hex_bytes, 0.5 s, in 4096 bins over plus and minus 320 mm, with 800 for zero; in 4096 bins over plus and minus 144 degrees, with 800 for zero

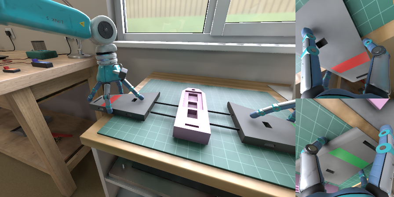R 353 210 218, -13 99 2, -53 -5 -85, 110, tips 0 -62 123, 93 0 111, 0 61 123, -93 0 111. L -109 209 381, 10 99 -6, -9 -5 -99, 109, tips 0 62 123, 90 0 114, 0 -61 123, -96 0 109. Base. Head 2 28. Camera 231, 0 46 89, 100 0 0

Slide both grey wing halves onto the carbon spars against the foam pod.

7EE7F080B7FE8017F92088008008008068007FF8008008007F18007F381A8048068077FF7FA2188008008008118007F2800800800800800800800800800800800
